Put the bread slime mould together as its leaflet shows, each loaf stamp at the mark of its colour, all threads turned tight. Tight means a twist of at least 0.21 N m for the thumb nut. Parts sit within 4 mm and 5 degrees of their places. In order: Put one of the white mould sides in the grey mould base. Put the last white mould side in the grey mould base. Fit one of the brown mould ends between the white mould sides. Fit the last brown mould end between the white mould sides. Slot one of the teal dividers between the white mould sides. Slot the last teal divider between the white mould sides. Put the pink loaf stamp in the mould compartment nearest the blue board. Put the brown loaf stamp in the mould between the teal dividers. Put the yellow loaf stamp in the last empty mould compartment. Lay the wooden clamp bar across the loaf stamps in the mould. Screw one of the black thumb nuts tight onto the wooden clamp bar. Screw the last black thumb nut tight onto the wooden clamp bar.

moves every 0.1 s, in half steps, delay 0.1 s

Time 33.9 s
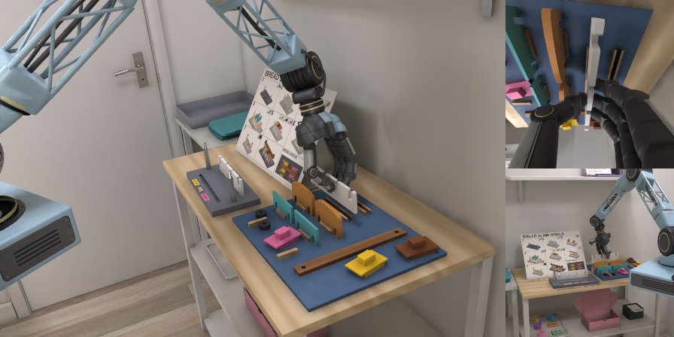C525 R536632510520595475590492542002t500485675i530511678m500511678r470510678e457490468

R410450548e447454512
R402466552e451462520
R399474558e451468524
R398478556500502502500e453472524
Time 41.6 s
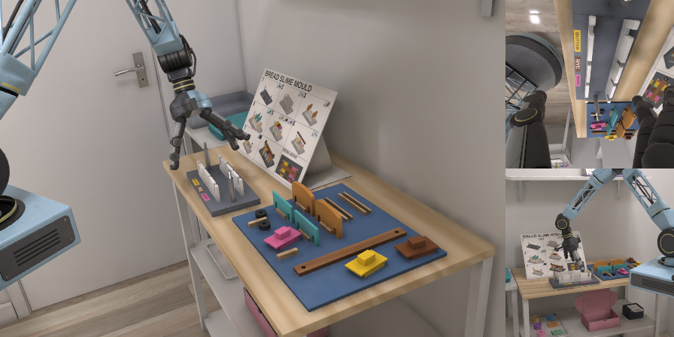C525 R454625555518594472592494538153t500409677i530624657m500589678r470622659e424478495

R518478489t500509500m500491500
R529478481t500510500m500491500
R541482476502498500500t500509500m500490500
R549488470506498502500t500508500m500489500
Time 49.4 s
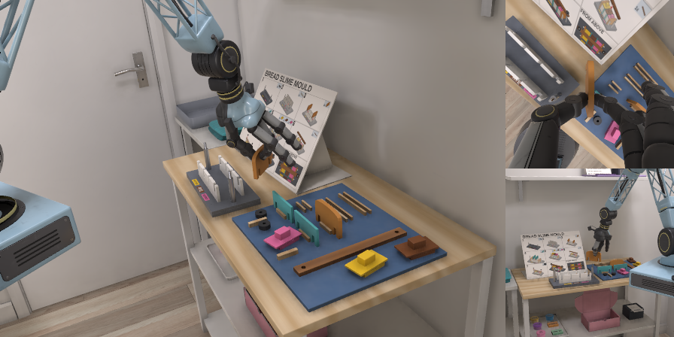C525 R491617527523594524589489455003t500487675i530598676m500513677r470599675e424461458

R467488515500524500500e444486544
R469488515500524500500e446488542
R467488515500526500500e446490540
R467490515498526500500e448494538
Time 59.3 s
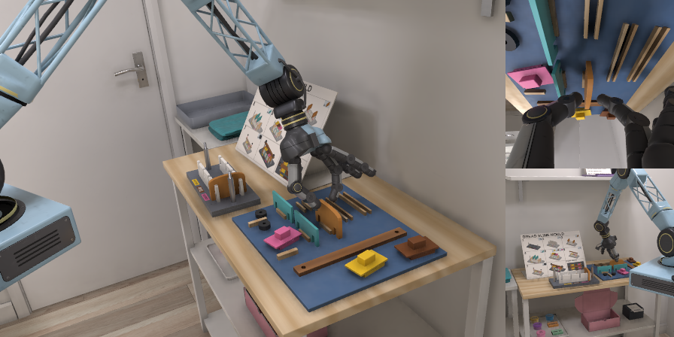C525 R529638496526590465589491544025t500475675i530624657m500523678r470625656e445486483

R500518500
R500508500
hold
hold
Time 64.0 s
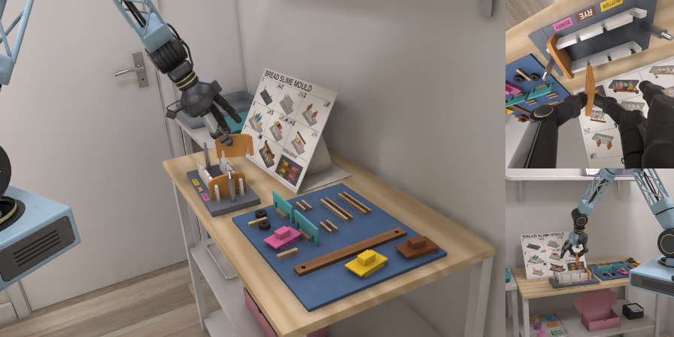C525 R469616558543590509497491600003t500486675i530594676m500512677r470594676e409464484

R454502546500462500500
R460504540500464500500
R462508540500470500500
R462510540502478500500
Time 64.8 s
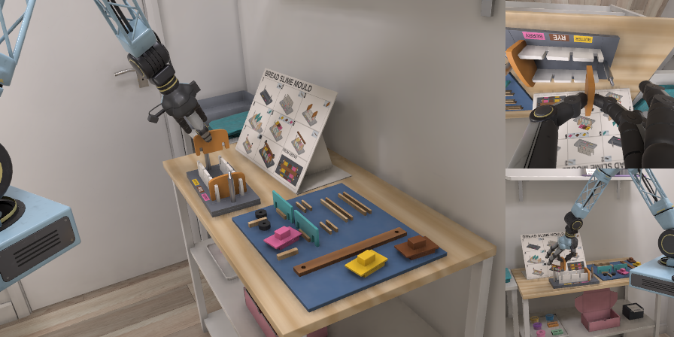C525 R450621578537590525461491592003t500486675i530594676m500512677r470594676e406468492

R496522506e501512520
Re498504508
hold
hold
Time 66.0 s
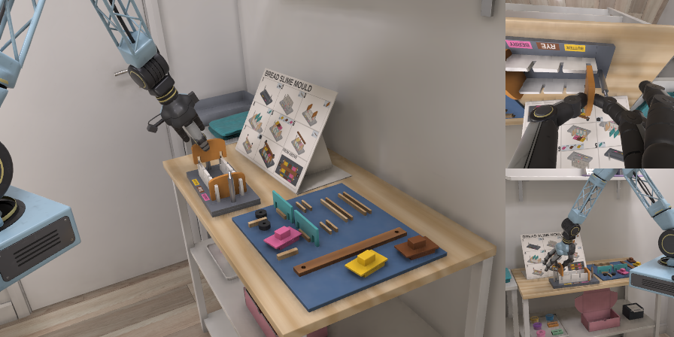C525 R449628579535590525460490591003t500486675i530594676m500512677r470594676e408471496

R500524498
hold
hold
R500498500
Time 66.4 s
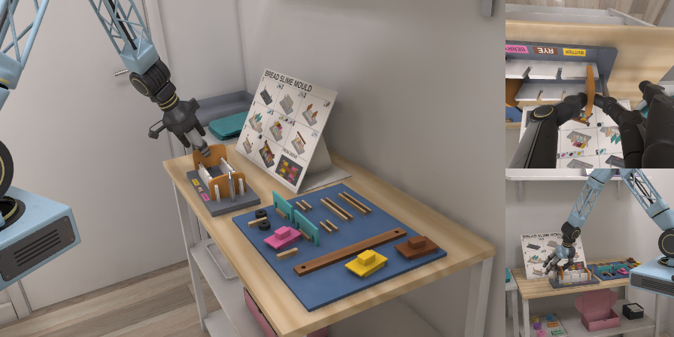C525 R449632579535590525460490591003t500486675i530594676m500512677r470594676e407473500

hold
R500502500
R498504500
R498510500
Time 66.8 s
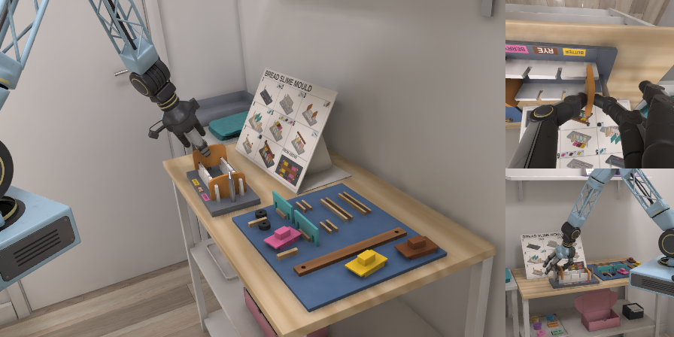C525 R449632579535590525460490591003t500486675i530594676m500512677r470594676e407473500

R498518500500502500500
R500524498
R500526500
R500522500
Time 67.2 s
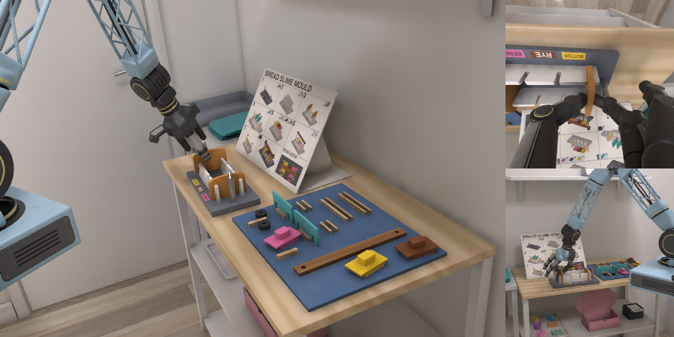C525 R449636579536590525461490592003t500486675i530594676m500512677r470594676e406475503

R500516500
R498510500
hold
hold
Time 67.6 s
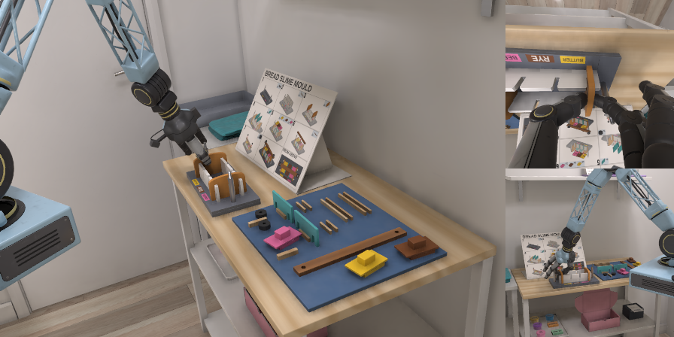C525 R449639579536590525461490591003t500486675i530594676m500512677r470594676e406477506

Rt500518492m500472486
R502498500t500506498m500490496
Rt500499500m500500501
Rm500501500
R500500498t500499499
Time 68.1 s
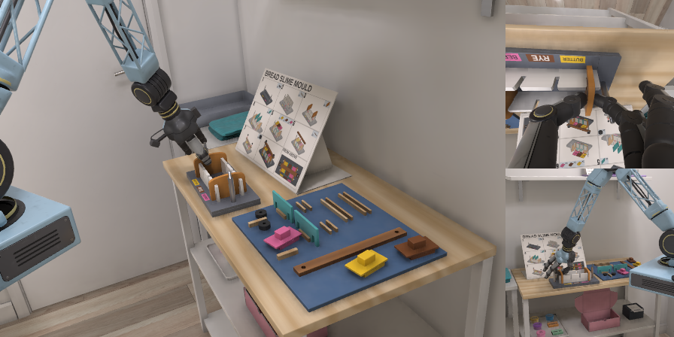C525 R449638579536590525461490591006t500484675i530594676m500513678r470594676e406476505

Rm500500499
Rt500497499i500504498m500503499r500504498
R500500500t500493500i500513494m500507499r500512494
Rt500492501i500520489m500507500r500516491
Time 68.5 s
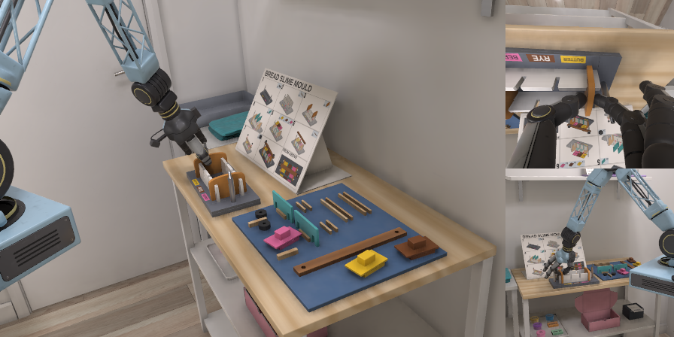C525 R449639579536590525461490591011t500482674i530596675m500516677r470596675e406476505

Rt500496501i500519488m500505501r500520488
R500490500i500514490m500502501
R500470498i500511491r500510493
R506446492r500508494
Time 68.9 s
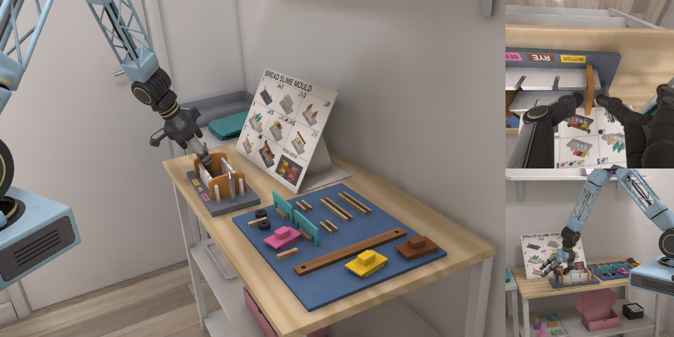C525 R449636579536590525461490592022t500476675i530620661m500522678r470618662e406475504

R515422483i500505496r500506495
R525424473500506502500r500504497
R529444467500516508500r500502498
R530472465499526514500
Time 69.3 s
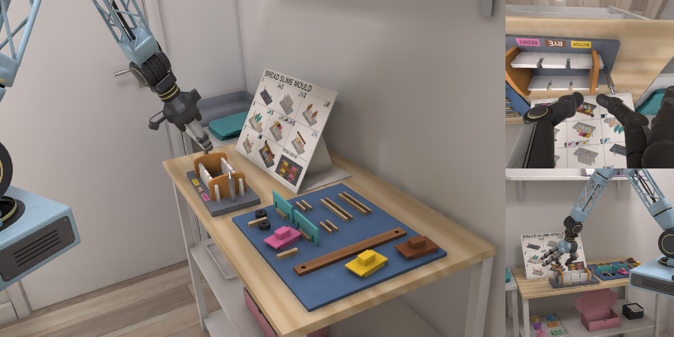C525 R453623575536590524463490592022t500477675i530625657m500522678r470625657e407469493

R531488467499530518500
R532496465499534518500
R538502460499534518500r500503497
R540506456499534518500r500503497
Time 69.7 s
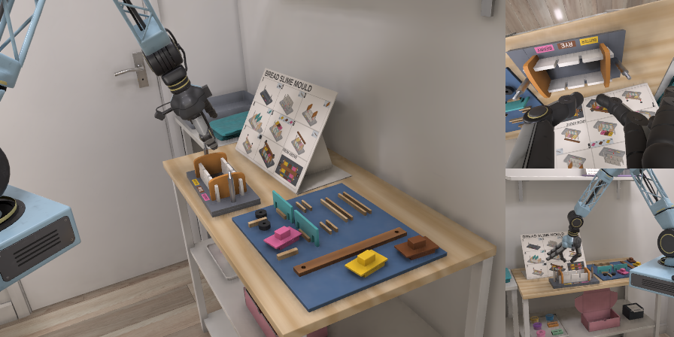C525 R460621567528595516489487599022t500477675i530625657m500522678r470620661e417467484

R544506450501534518500
R546508450501536518500r500503497
R546510448499536518500r500503497e550510464
R546510448499534518500r500503497e552512464
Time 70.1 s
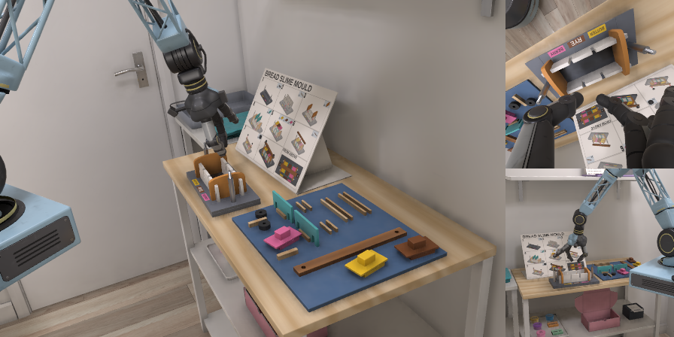C525 R467622558521597511512486598022t500477675i530625657m500522678r470619662e423468479

R546510448499534518500r500506494e548512464
R546508448503534516500e542512462
R546510448505534514500
R546510446507534514500
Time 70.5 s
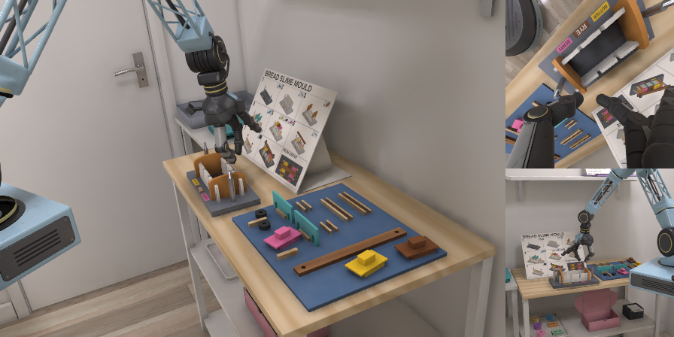C525 R476624547511599508537488592022t500477675i530625657m500522678r470619662e432471472

R546510446509534514500
R544510446511534512500
R544510446513534513500
R544510446513534513500
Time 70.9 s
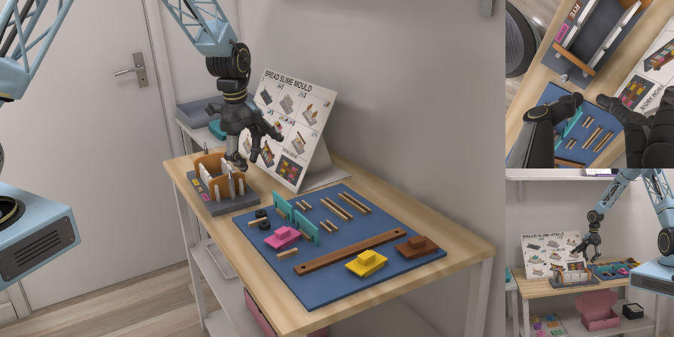C525 R485626536505599513559487579022t500477675i530625657m500522678r470619662e439472462

R546510446513534513500
R542510450511534512500
R538510454511534512500
R534510459511536512500
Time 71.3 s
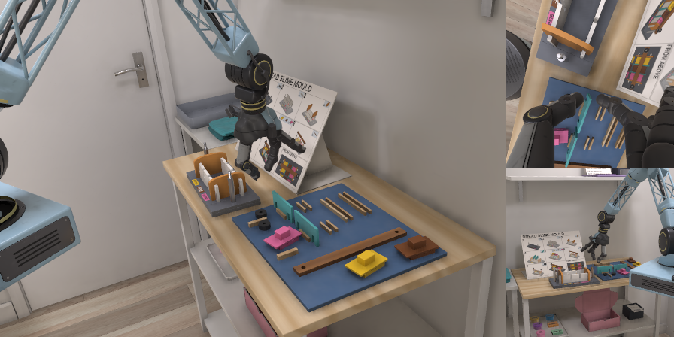C525 R494628526500598521578487561022t500477675i530625657m500522678r470619662e446474451

R530510463513536513500
R525512467512530511500
R528518463508522508500
R527522467506512504500e528522463
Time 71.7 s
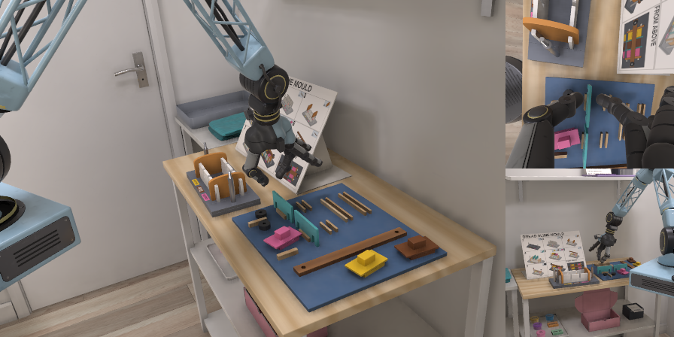C525 R500631518498596529591489541022t500477675i530625657m500522678r470619662e451477441

R523528473e527524473
R515524483500502500500e521518487
R506512494e510508496
Re502502500
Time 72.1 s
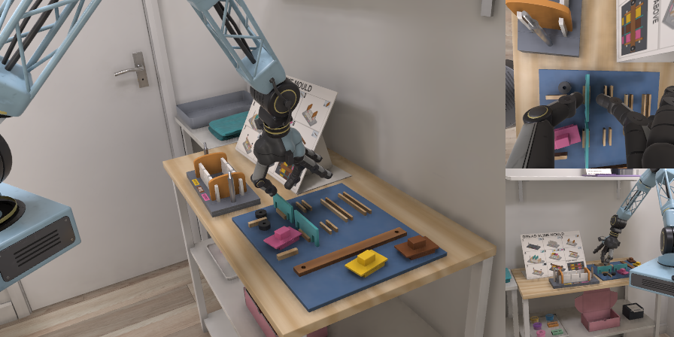C525 R504636514498595531592490537022t500477675i530625657m500522678r470619662e456481436

hold
hold
R498514502
R496528502
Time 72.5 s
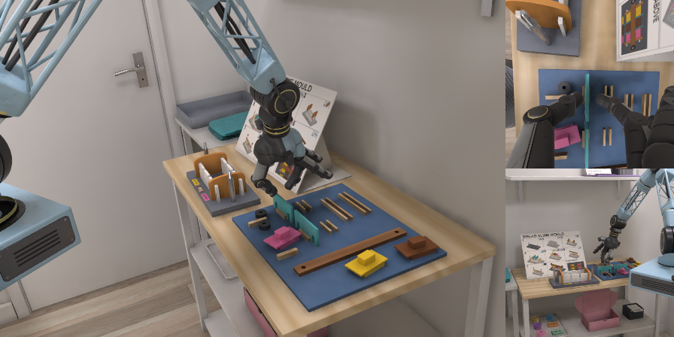C525 R504636514498595531592490537022t500477675i530625657m500522678r470619662e456481436

R498538502
R500536500
R498530498
R500518500
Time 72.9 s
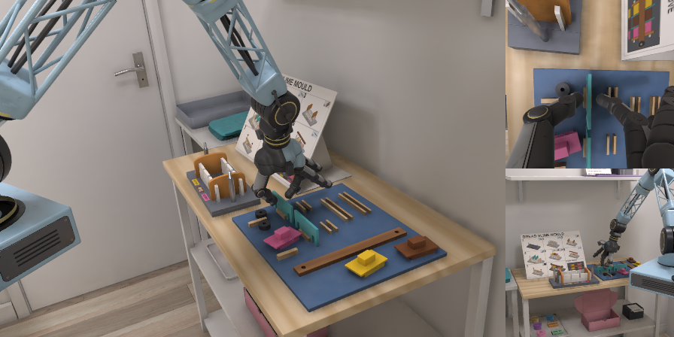C525 R504643514498595531593490537022t500477675i530625657m500522678r470619662e460485437

R500508500
R500502500
hold
hold
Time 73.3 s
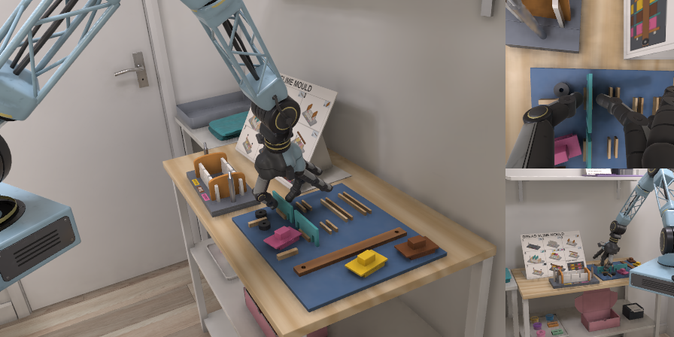C525 R504645514498595531592490537022t500477675i530625657m500522678r470619662e461487438

Rt500502500m500497500
Rt500504500m500495500
hold
Rt500504500m500495500
Rt500504500m500495500
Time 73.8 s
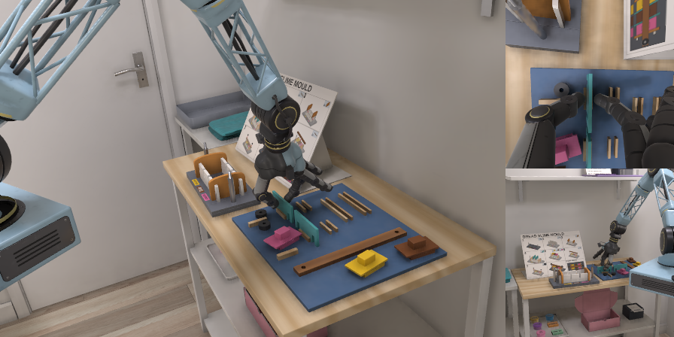C525 R504645514498595531592490537014t500480675i530625657m500517678r470619662e461487438

Rm500495500
Rt500504501m500495500
Rt500504501m500495500
Rt500504500m500495500
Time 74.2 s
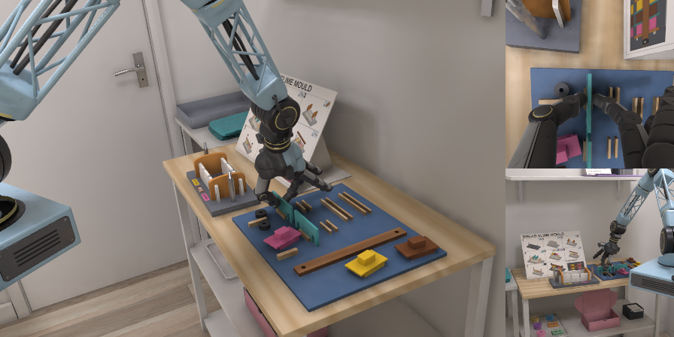C525 R504645514498595531592490537005t500484676i530625657m500512678r470619662e461487438

Rt500504498m500494497
Rt500513494i500497503m500479489r500503498
Rt500522489i500493506m500467480r500499501
Rt500524487i500491508m500464477r500495504
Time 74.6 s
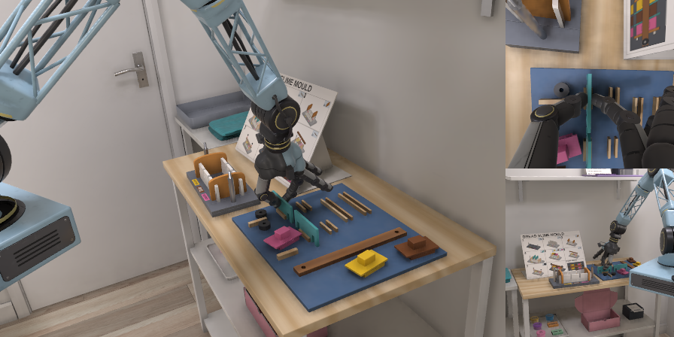C525 R504645514498595531592490537000t500486675i530623659m500509677r470620661e461487438

Rt500524487i500492506m500463477r500491506
Ri500492506r500492506
Ri500494504r500493505
Ri500498501r500492505
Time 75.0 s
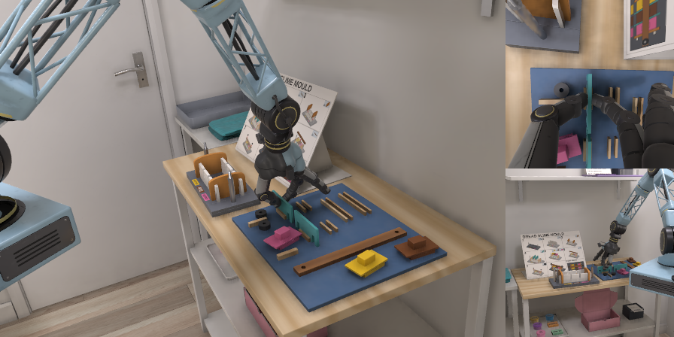C525 R504645514498595531592490537000t500487675i530609669m500509677r470612668e461487438

R498488500r500495503
R498468502i500502498r500496502
R494440506t500523488r500496502
R485412513
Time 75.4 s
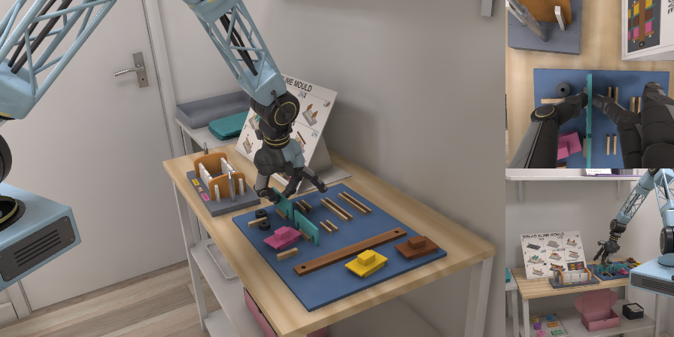C525 R504641514498595531593490537000t500487675i530603674m500509677r470604672e459485438

R477406523500504500500r500495502
R469418531500512500500
R469444531500522500500r500496502
R473462527500532500500r500495502
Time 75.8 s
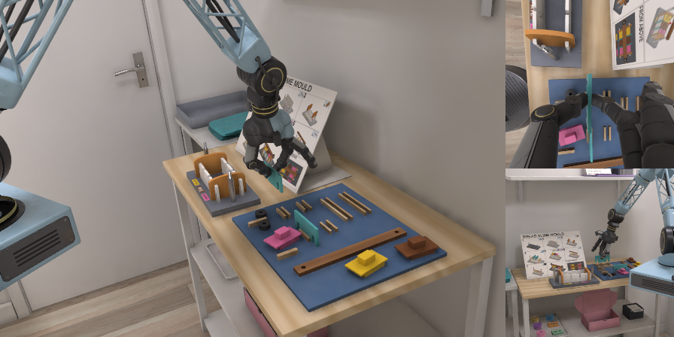C525 R499624519500595531594490531000t500487675i530602674m500509677r470599674e448474438

R475474523500538502500
R475478523500540502500
R475482525500540500500
R473482529500540498500
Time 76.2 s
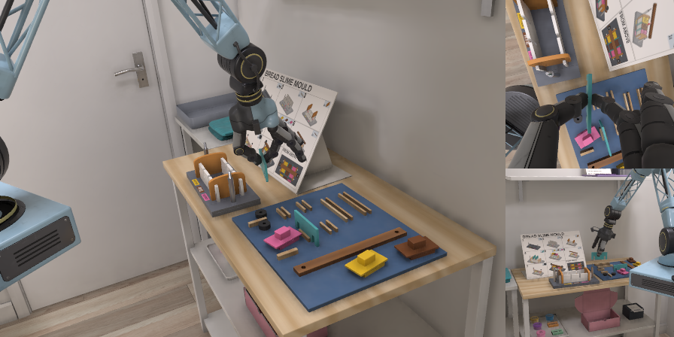C525 R494618524508595530599490505000t500487675i530602674m500509677r470594676e436466446

R473484529500538500500
R473488527500536500500e450482546
R475490525500534500500e452486544
R475492525500532500500e452488548
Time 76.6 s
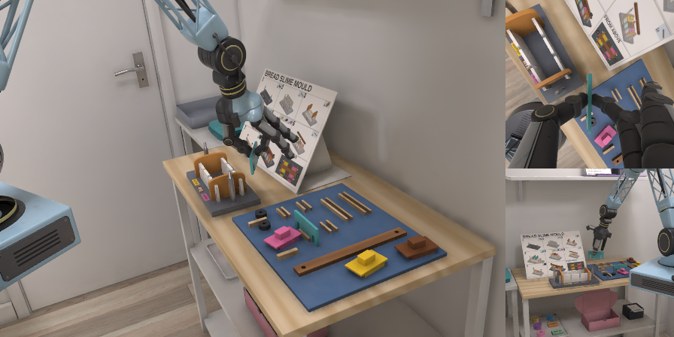C525 R489615529516595527597490478000t500487675i530602674m500509677r470594676e425462456

R473492525500530500500e452490548
R473494525498530498500e456492544
R471496529498534498500e456496544
R471496533500536500500e456498544
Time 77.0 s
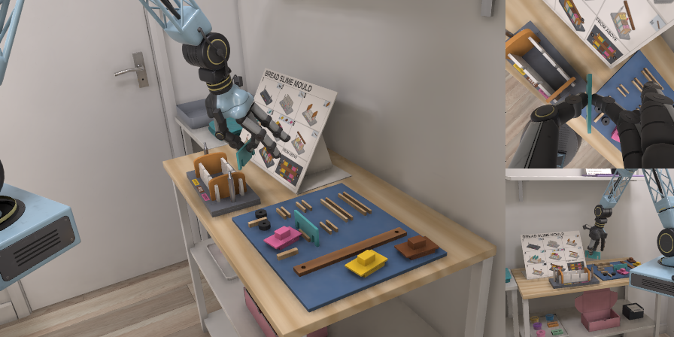C525 R484614534521595522590490457000t500487675i530602674m500509677r470594676e416460465

R471496531500536500500e460500542
R475498527500532500500e462500540
R475500525500532500500e460502544
R475502525500534500500e458506548
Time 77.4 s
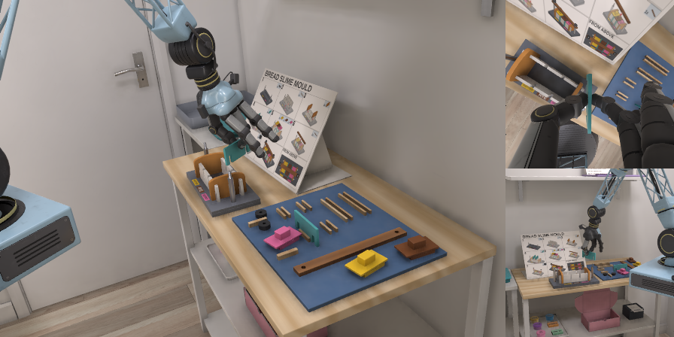C525 R478613540526595517577490437000t500487675i530602674m500509677r470594676e408459474

R477502525498534500500e456508548
R477504525498536500500e456510552
R475506525498540500500e456512552
R475506527500542498500
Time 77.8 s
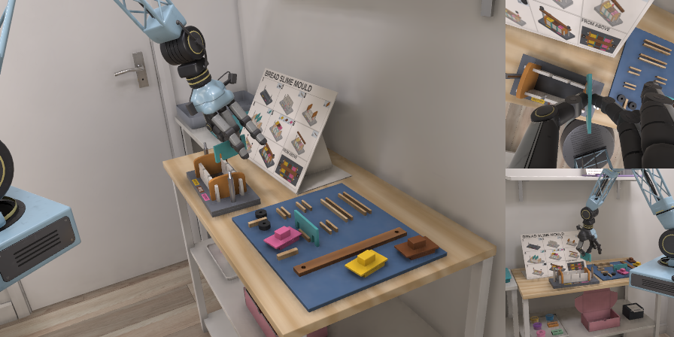C525 R473614545529595509559490420000t500487675i530602674m500509677r470594676e400461483

R477508525500540498500
R477514523500534500500
R477522525500526500500
R475538527
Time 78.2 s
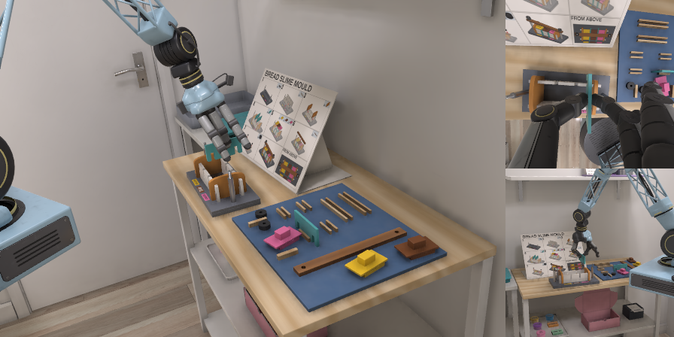C525 R469616550531595501535490407000t500487675i530602674m500509677r470594676e392464493

R473552527498504500500
R479556521
R489546512
R498524502
